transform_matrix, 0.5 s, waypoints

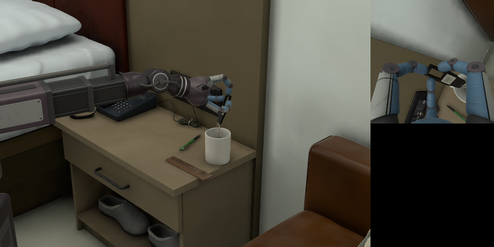R 442 -735 713, 37 -85 -37, -15 34 -93, 27, tips 0 -19 130, 21 9 132, -20 9 132. Camera -1244 -699 1431, 90 5 -43, 5 -100 -1
matrix: -0.917 -0.153 0.369 0.442 -0.399 0.340 -0.851 -0.735 0.005 -0.928 -0.373 0.713; gripper: 0.027; thumb: 0.000 -0.019 0.130; index: 0.021 0.009 0.132; middle: -0.020 0.009 0.132

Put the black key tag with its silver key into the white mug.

matrix: -0.917 -0.152 0.369 0.442 -0.399 0.336 -0.853 -0.735 0.006 -0.930 -0.369 0.657; gripper: 0.012; thumb: 0.000 -0.018 0.130; index: 0.012 0.007 0.127; middle: -0.011 0.007 0.128
